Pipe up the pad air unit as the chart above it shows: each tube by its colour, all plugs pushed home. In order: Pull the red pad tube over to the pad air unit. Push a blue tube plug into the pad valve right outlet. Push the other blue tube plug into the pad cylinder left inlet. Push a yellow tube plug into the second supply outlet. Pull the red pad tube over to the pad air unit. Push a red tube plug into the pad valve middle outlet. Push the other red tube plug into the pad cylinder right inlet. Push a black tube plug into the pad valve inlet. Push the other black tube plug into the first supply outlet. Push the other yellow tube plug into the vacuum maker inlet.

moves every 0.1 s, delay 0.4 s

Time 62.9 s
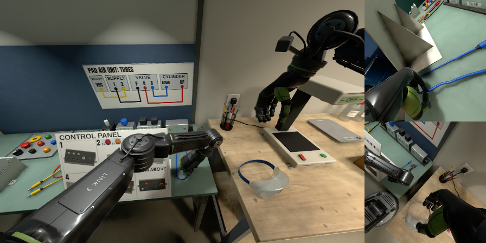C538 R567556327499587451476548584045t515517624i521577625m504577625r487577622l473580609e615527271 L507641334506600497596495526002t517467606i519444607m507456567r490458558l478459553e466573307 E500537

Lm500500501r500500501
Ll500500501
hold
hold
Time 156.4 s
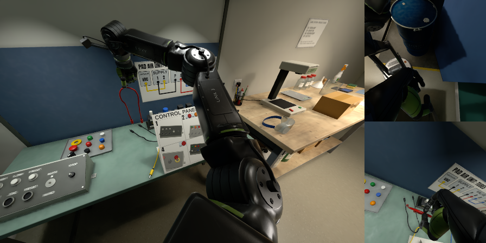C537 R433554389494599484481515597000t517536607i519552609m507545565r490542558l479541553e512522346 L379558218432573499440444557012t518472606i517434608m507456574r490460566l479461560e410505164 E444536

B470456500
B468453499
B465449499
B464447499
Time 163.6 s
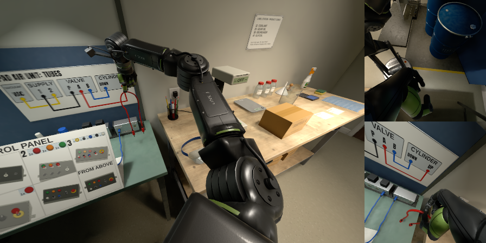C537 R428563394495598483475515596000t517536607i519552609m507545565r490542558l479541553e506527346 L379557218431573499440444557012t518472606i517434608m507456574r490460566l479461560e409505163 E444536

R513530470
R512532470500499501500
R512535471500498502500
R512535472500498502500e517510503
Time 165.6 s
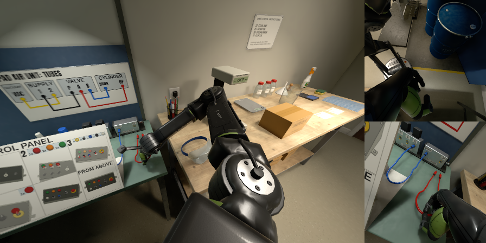C537 R448637345486598484461510592000t517536607i519552609m507545565r490542558l479541553e530555355 L378557218431573499440444557012t518472606i517434608m507456574r490460566l479461560e408505163 E444536

hold
hold
R501499500500503500500
R500499500501506500500
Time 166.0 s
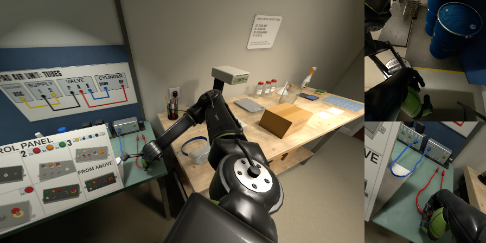C537 R449642342485597483461510591000t517536607i519552609m507545565r490542558l479541553e529557355 L378557218431573499440444557012t518472606i517434608m507456574r490460566l479461560e408505163 E444536

R499500500501509500500
R499500501501513500500
R499500501502516500500
R499500501502516500500
R499501501502516500500
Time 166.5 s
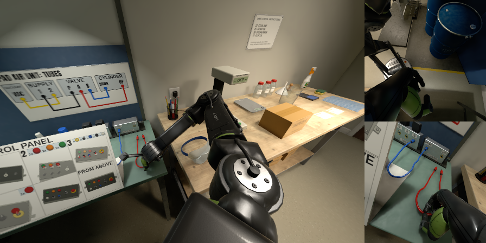C537 R449642343484598485467509594000t517536607i519552609m507545565r490542558l479541553e528557355 L378557218431573499440444557012t518472606i517434608m507456574r490460566l479461560e408505163 E444536

R499501501502517500500
R498500501502516500500
R499500501501514500500
R500500500501511500500
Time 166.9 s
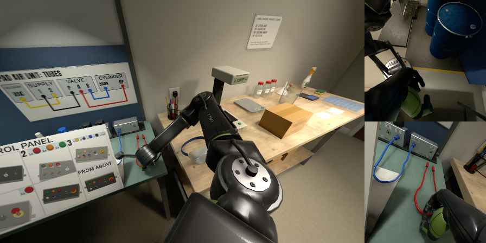C537 R449643344481598491489507599000t517536607i519552609m507545565r490542558l479541553e521559355 L378557218431573499440444557012t518472606i517434608m507456574r490460566l479461560e409505163 E444536

R500500500501507500500
hold
R500498499500501500500
hold
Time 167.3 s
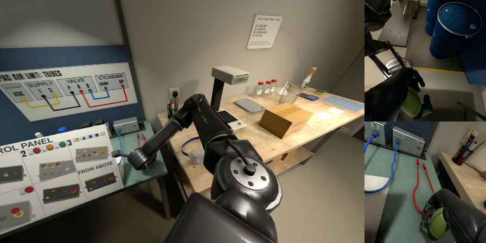C537 R448643345479598497512506599000t517536607i519552609m507545565r490542558l479541553e514561354 L378557218431573499440444557012t518472606i517434608m507456574r490460566l479461560e409505163 E444536

hold
R501499500
hold
hold
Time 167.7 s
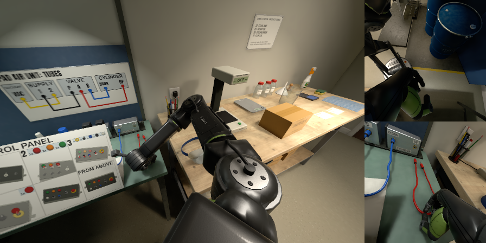C537 R447643345479598498517505598000t517536607i519552609m507545565r490542558l479541553e512562354 L379557218431573499440444557012t518472606i517434608m507456574r490460566l479461560e409505163 E444536

hold
hold
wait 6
Rt500502498i500499497m500500502r500500501l500500501
Rt500495501i499508499m500499505r500500502l501499504
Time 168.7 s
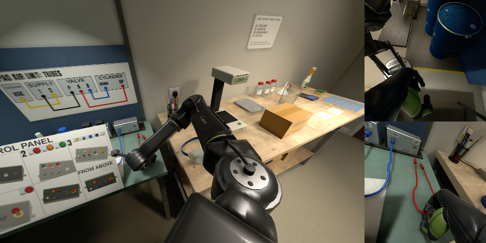C537 R448643345479598498517505598000t517536607i519552609m507545565r490542558l479541553e512562354 L378557218431573499440444557012t518472606i517434608m507456574r490460566l479461560e409505163 E444536

Rt500489500i498516499m500498507r500499506l500499503
Rt500489501i498516500m500499506r500500505
Rt500492500i499510500m499500505l500500502
Rt500497499r500500502
hold
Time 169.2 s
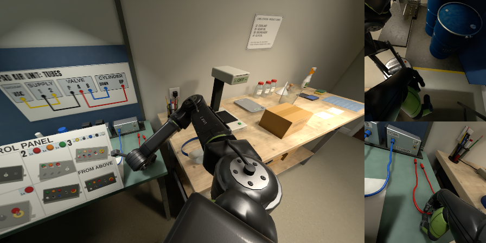C537 R448643345479598498517505598000t517536606i519554608m507544567r490542559l479540554e512562354 L378557218431573499440444557012t518472606i517434608m507456574r490460566l479461560e409505163 E444536

Rl500500502
Rr500499501
hold
hold
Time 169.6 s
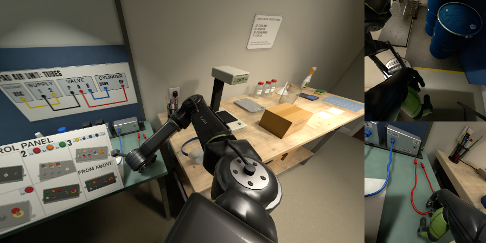C537 R448643345479598498517505598017t517525607i517569608m506543574r490541564l479540557e512562354 L378557218431573499440444557012t518472606i517434608m507456574r490460566l479461560e409505163 E444536

Rl501499501
R501492499
R501483500
R503469500501502500500
R506457501502505500500
R509449502502507501500
R511446502503509501500e511476500
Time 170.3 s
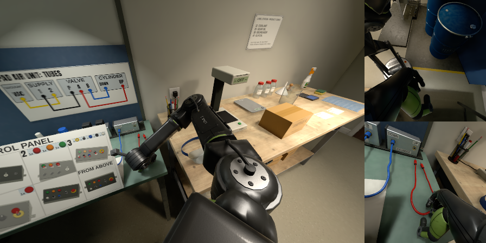C537 R448641345479598499517505598017t517525606i517570608m506543574r490540566l479539560e513561354 L378557218431573499440444557012t518472606i517434608m507456574r490460566l479461560e409505163 E444536

R512444503504511501500e508477499
R512444503504511501500e508476498
R512445503503511501500e507470496
R513445503503510501500e507462492
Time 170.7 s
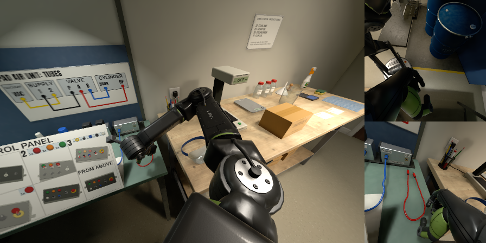C537 R450622346478598503525503597017t517525606i517570608m506543574r490540566l479539560e518554355 L378557218431573499440444557012t518472606i517434608m507456574r490460566l479461560e409505163 E444536

R512446503504510501500e507457489
R511450502504510500500e506458487
R509460502503508500500e505465487
R506473501502505500500e504475489
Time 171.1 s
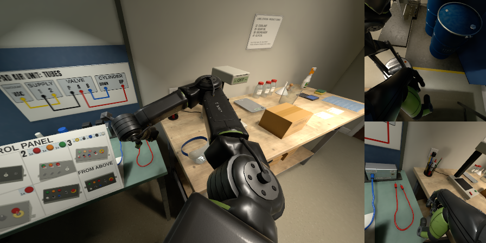C537 R456598348477597512540499591017t517525606i517570608m506543574r490540566l479539560e522543354 L378557218431573499440444557012t518472606i517434608m507456574r490460566l479461560e409505163 E444536

R503486501501503500500e501487494
Re499495497
hold
hold
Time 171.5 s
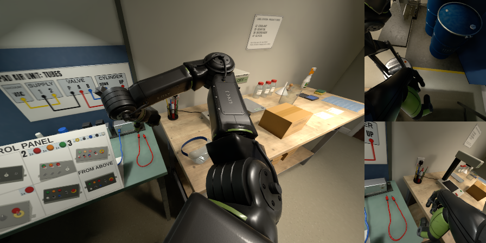C537 R460579349478596519552495586017t517525606i517570608m506543574r490540566l479539560e525526349 L378557218431573499440444557012t518472606i517434608m507456574r490460566l479461560e408505164 E444536

hold
B503501499
B509502497
B517504495
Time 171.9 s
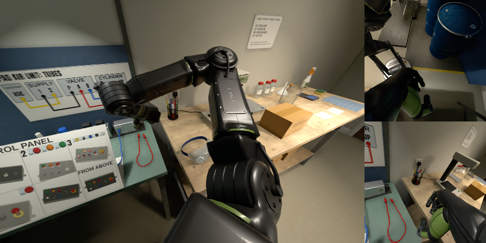C537 R460576350478596520553494585017t517525606i517570608m506543574r490540566l479539560e526522347 L378557218431573499440444557012t518472606i517434608m507456574r490460566l479461560e408505164 E444536

B525506493
B533507491
B539508490
B545510488
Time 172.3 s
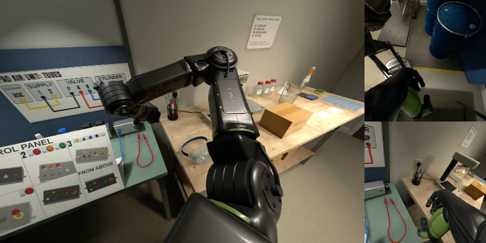C537 R460576350478595520553494585017t517525606i517570608m506543574r490540566l479539560e525522347 L378557219431572499440443557012t518472606i517434608m507456574r490460566l479461560e408505164 E444536

B549511486
R500499499 B552511485
B555512485
B557512485
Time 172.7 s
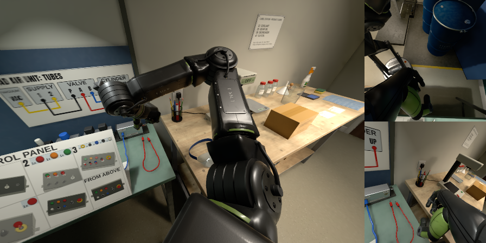C537 R460576350478595520553494585017t517525606i517570608m506543574r490540566l479539560e527522347 L378557219431573499440444557012t518472606i517434608m507456574r490460566l479461560e410505163 E444536

B557512484
B556512484
B554512485
R503498498500500500500 B553511486
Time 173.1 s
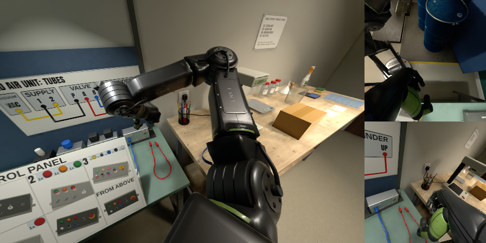C537 R460576350478596520553494585017t517525606i517570608m506543574r490540566l479539560e528522346 L378557219431573499440444557012t518472606i517434608m507456574r490460566l479461560e411505162 E444536

B548510487
B542509488
B537508489
B530507492
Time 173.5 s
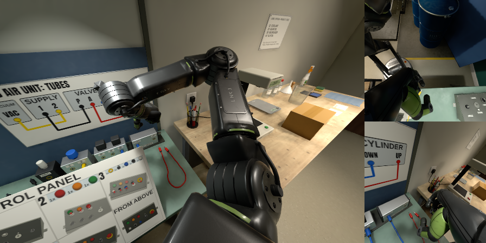C537 R460576349478596520553494585017t517525606i517570608m506543574r490540566l479539560e528522346 L379557218431573499440444557012t518472606i517434608m507456574r490460566l479461560e412505162 E444536

B523506494
B515504496
B508502497
hold
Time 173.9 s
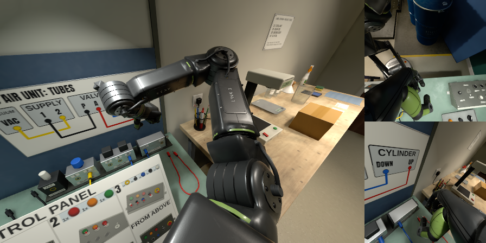C537 R461576349479596520553494585017t517525606i517570608m506543574r490540566l479539560e528522346 L379557218431573499440444557012t518472606i517434608m507456574r490460566l479461560e411505162 E444536

hold
hold
hold
hold
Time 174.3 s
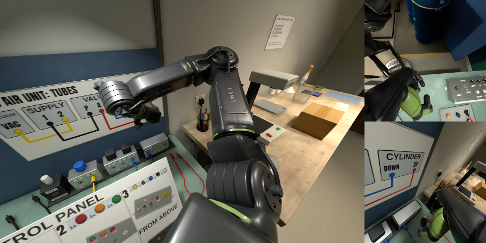C537 R461576349479596520553494585017t517525606i517570608m506543574r490540566l479539560e527522347 L379557218431573499440444557012t518472606i517434608m507456574r490460566l479461560e410505163 E444536

hold
hold
hold
hold
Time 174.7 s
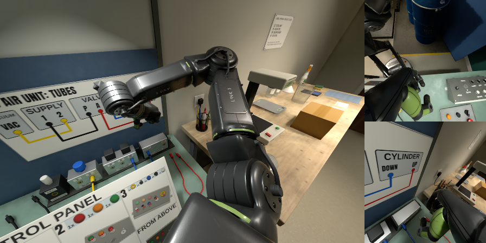C537 R460576350478596520553494585017t517525606i517570608m506543574r490540566l479539560e525522347 L378557219431573499440444557012t518472606i517434608m507456574r490460566l479461560e408505164 E444536

R502500499t500501500i500499500
R505506501501503500500t500502500i500498500m500500499l500500499
R510515503502506500500t500504499i501495498m501500498r500500498l500501498
R519526505504510500500t500501500i500498500m501500500r499500500l500501500
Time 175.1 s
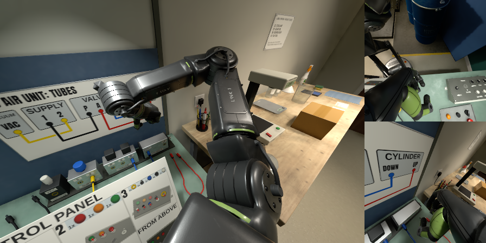C537 R460576349479596520553494585017t517525606i517570608m506543574r490540566l479539560e526522347 L378557218431573499440444557012t518472606i517434608m507456574r490460566l479461560e409505164 E444536

R526536507505514500500t500504499i500496499m500500499r500500499l500500499
R530542509505517500500t500499501i500502501m500500501r500500501l500500501
R531545510506518500500r500500501e496520507
R530546509506518499500i500502501
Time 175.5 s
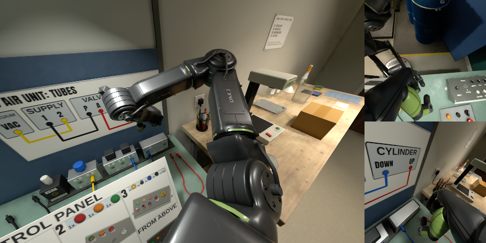C537 R463581351480595523558492581013t517527606i518566607m506543573r490540565l479539559e526524348 L378557218431573499440444557012t518472606i517434608m507456574r490460566l479461560e409505164 E444536

R528546508506517499500
R522548506504513499500
R516550504502508499500
R509551502501504499500
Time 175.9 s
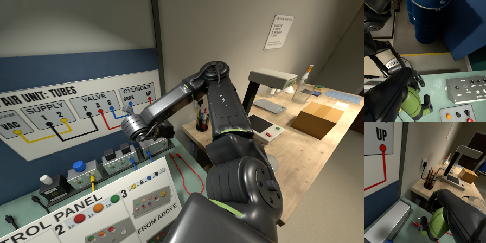C537 R476601356488593535577486562013t517527606i518567608m506543574r490540566l479539559e525532351 L378557218431573499440444557012t518472606i517434608m507456574r490460566l479461560e408505163 E444536

R504548500e477522501
R501536498e482517500
R500523498500500501500e494517501
R500511499
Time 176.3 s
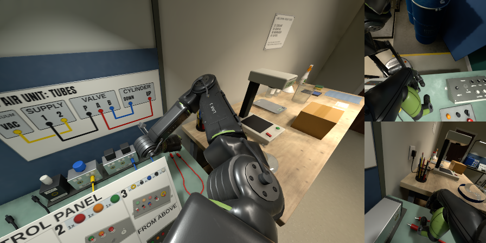C537 R485623359496591542586482547014t517527607i518567608m506543574r490540566l479539560e521543354 L378557218431573499440444557012t518472606i517434608m507456574r490460566l479461560e408505163 E444536

hold
hold
hold
hold
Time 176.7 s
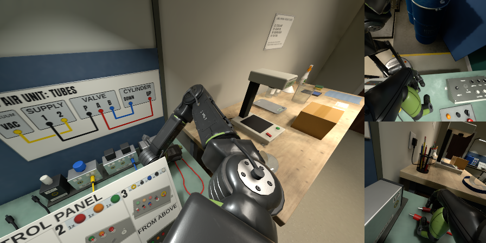C537 R486638359496591542587482547014t517527607i518567608m506543574r490540566l479539560e514552354 L379557218431573499440444557012t518472606i517434608m507456574r490460566l479461560e409505163 E444536

hold
R498500501500499500500
R496502504
R493505508500498500500e499507500
R491507510500497500500e502510501
R493509507e498511500
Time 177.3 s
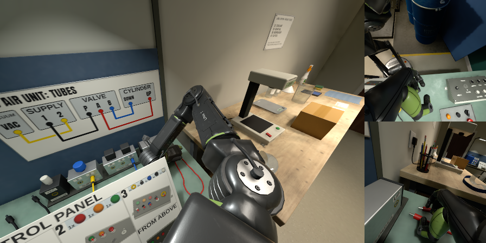C537 R485638359496591542587482547014t517527607i518567608m506543574r490540566l479539560e514553354 L378557218431573499440444557012t518472606i517434608m507456574r490460566l479461560e409505163 E444536

R496509503
R500507498
R503504495
R505502492
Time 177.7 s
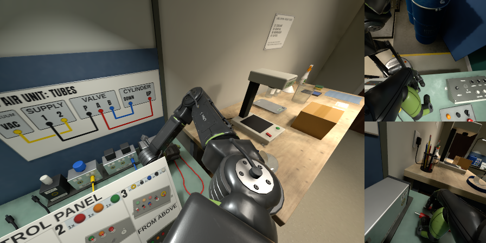C537 R482640362495591542585482549014t517527607i518567608m506543574r490540566l479539560e514555354 L378557218431573499440444557012t518472606i517434608m507456574r490460566l479461560e409505163 E444536

R505500491
R504499492
R503499494
hold
